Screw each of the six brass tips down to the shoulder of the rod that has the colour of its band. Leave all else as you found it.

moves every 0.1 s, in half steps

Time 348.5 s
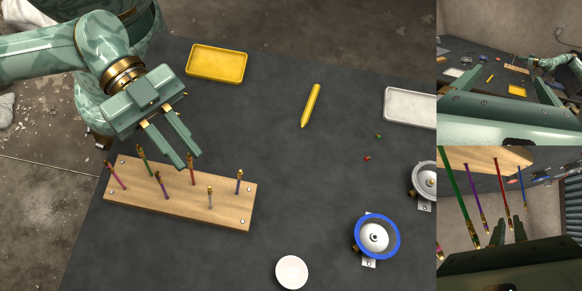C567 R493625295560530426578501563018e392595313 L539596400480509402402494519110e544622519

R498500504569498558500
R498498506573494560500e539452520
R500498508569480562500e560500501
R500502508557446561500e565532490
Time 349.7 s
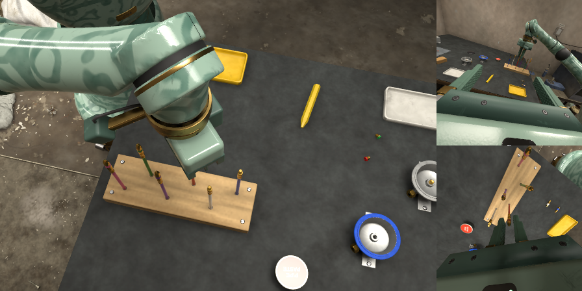C567 R492625297500600501441499581018e428592322 L539596400480509402402494519110e543622520

R498500500496384500500
R500500500498386500500
R500500500498384502500e502512500
R500500500498386502500
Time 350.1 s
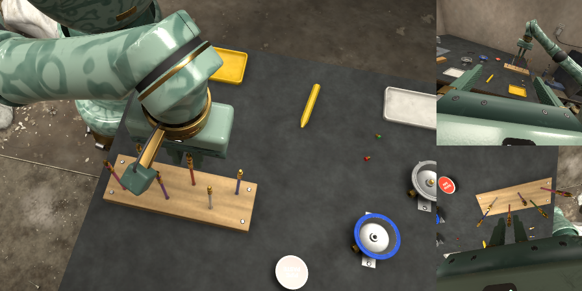C567 R492625296500600500400500510018e429597321 L539596400480509402402494519110e543622520

R498498502498386500500e498500498
R498500502500386500500e498498498
R498498500500386500500e498496500
R500498500500384500500e498500502
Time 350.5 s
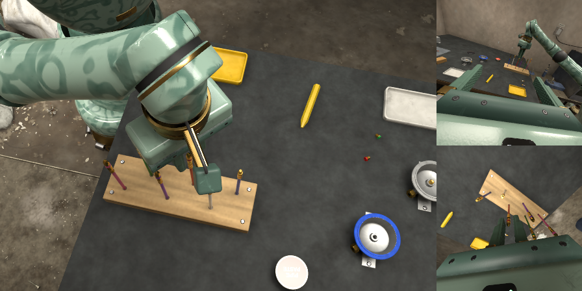C567 R492625296500600500425500434018e429597321 L539596400480509402402494519110e544622519

R500498502498386500500e500498500
R498498502498386500500e498500500
R498500500500392500500e500500500
R500500500500414500500
